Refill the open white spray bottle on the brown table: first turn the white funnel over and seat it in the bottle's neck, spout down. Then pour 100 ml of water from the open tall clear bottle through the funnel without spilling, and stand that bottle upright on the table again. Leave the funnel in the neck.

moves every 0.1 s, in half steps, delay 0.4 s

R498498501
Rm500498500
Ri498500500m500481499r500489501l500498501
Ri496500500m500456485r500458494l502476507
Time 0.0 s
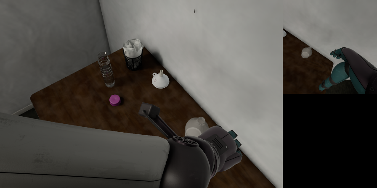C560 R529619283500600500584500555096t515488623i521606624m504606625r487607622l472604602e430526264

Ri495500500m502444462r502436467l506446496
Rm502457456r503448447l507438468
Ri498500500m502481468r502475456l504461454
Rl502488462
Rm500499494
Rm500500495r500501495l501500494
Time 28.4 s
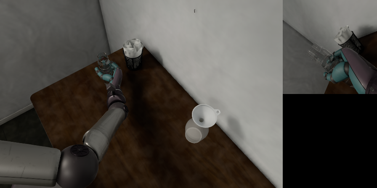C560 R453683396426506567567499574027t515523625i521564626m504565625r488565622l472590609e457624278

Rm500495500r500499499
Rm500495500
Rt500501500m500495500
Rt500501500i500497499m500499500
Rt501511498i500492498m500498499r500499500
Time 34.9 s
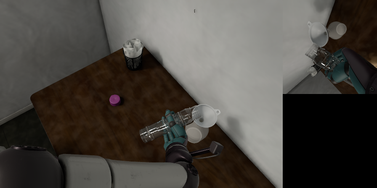C560 R518659325472503596538592509010t515530622i522558624m505551624r488556620l472588610e458569261

Rt503519495m500496498
hold
R496498501
hold
hold
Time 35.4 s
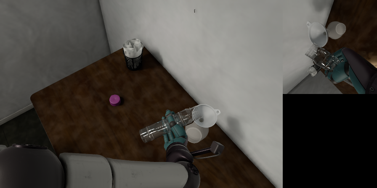C560 R518659325472503596538592508010t515530622i522558624m505551624r488556620l472588610e458570261

hold
hold
R498496501499500502500
hold
R497496503499502504500
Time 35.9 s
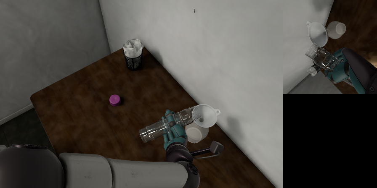C560 R518659325472503596538592509010t515530622i522558624m505550624r488556620l472588610e458570261

R497498503500502506500
R497498503500502508500
R496498501499502511500
R496498501497504511500
R496496501497504511500
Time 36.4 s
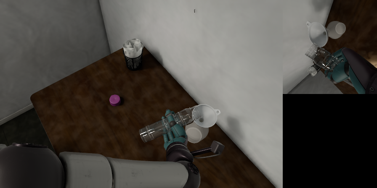C560 R518658325473502596536593508010t515530622i522558624m505550624r488556620l472588610e458569262

R496494501497502511500t503523493m500496498r499500500
R496494501497502511500
R496494501497500513500
R496494501497500513500
R498492501497500513500
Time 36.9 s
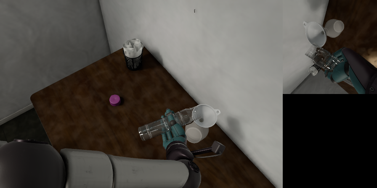C560 R518658325475501597529595506010t515530622i522558624m505550624r488556620l472588610e458569263

R498492501497500511500
R498492501497500511500
R496494501497500511500
R498494501499500511500
R498494501498500509500
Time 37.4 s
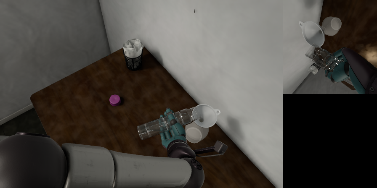C560 R518657326475501597520598504009t514530622i522559624m504551624r487557621l472588610e459569266

hold
R496496501499500504500
R496496501499500502500
hold
hold
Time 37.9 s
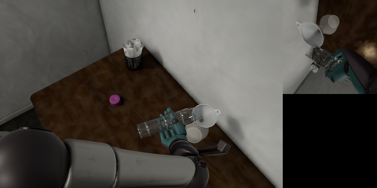C560 R518657326475500597513599503009t514530622i522559624m504551624r487557621l472588610e459569267

hold
hold
hold
hold
hold
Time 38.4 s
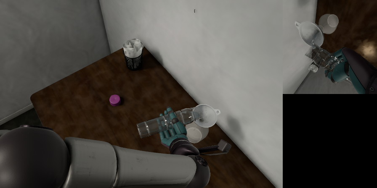C560 R518656326475501597511599502009t514530622i522559624m504551624r487557621l472588610e459569267

hold
hold
hold
hold
hold
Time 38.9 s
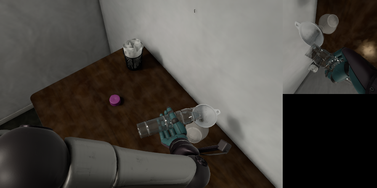C560 R518656326475501597511599502009t514530622i522559624m504551624r487557621l472588610e459569267

hold
hold
hold
hold
hold
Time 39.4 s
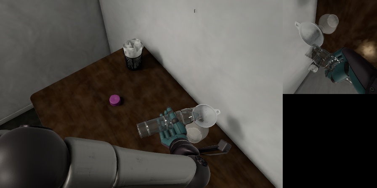C560 R518656326475501597511599502009t514530622i522559624m504551624r487557621l472588610e459569267

hold
hold
hold
hold
hold
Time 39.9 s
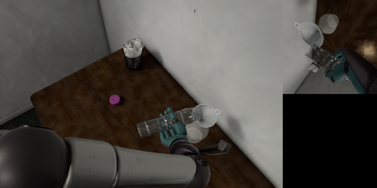C560 R518656326475501597511599502009t514530622i522559624m504551624r487557621l472588610e459569267

hold
hold
hold
hold
hold
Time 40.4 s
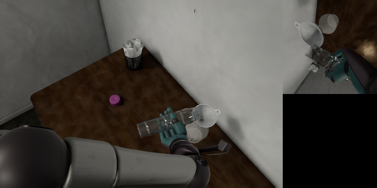C560 R518656326475501597511599502009t514530622i522559624m504551624r487557621l472588610e459569267

hold
hold
hold
hold
hold
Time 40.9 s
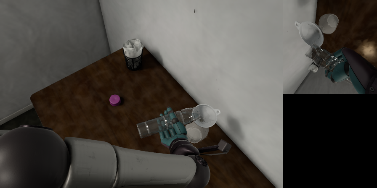C560 R518656326475501597511599502009t514530622i522559624m504551624r487557621l472588610e459569267

hold
hold
hold
hold
hold
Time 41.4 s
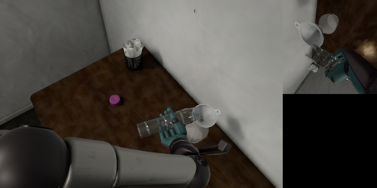C560 R518656326475501597511599502009t514530622i522559624m504551624r487557621l472588610e459569267

hold
hold
hold
hold
hold
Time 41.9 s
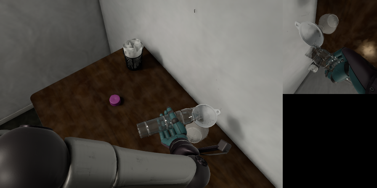C560 R518656326475501597511599502009t514530622i522559624m504551624r487557621l472588610e459569267

hold
hold
hold
hold
hold
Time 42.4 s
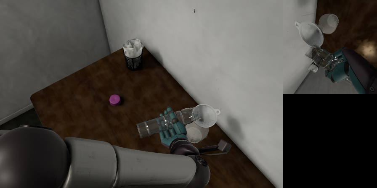C560 R518656326475501597511599502009t514530622i522559624m504551624r487557621l472588610e459569267

hold
hold
hold
hold
hold
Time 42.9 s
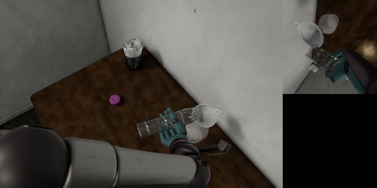C560 R518656326475501597511599502009t514530622i522559624m504551624r487557621l472588610e459569267

hold
R498496499499500502500
R498496499499500504500
R498496501499500504500
R498496501499500504500
